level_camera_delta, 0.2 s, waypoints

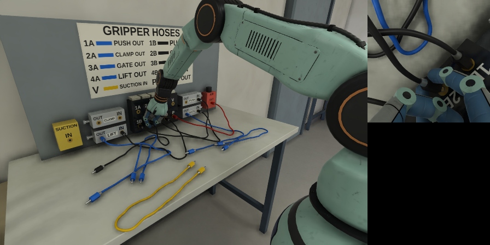R -155 357 858, -34 90 27, -70 -43 57, 20, tips 0 28 100, 12 1 145, -13 -2 143. Base. Camera 413, 0 37 93, 100 1 0

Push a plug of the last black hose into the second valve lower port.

R494498508501500501485t500500501i481498490m517501492 B500500500
